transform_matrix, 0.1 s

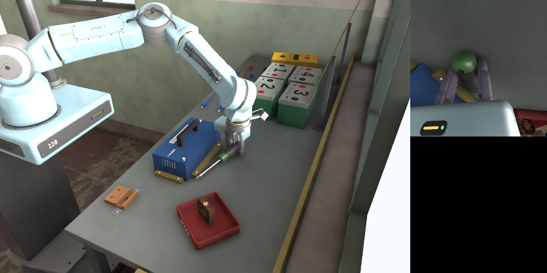R 645 218 15, 2 8 -100, 96 -27 0, 32. Camera 916 -495 582, -39 73 -56, 89 45 -4
matrix: 0.270 0.963 0.020 0.645 0.959 -0.271 0.081 0.218 0.083 -0.003 -0.997 0.015; gripper: 0.032

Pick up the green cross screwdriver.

matrix: 0.270 0.963 0.020 0.645 0.959 -0.270 0.081 0.218 0.084 -0.003 -0.996 0.015; gripper: 0.021
